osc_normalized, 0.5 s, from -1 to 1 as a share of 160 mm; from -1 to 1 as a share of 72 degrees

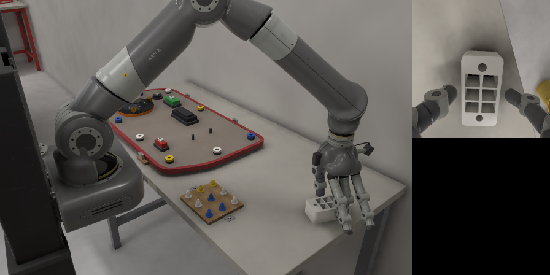R 597 -275 909, -1 -2 -100, -28 -96 3, 66, tips 0 -46 176, 30 125 157, 0 43 178, -30 125 157. Base. Camera -52 -757 1516, 43 76 -48, 86 -50 -2

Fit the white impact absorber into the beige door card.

[0.000, -0.003, -0.048, 0.000, 0.000, 0.000, 0.38, 0.000, 0.044, 0.001, 0.000, 0.000, 0.000, 0.000, -0.047, 0.001, 0.000, 0.000, 0.000, 0.000, 0.000, 0.000]
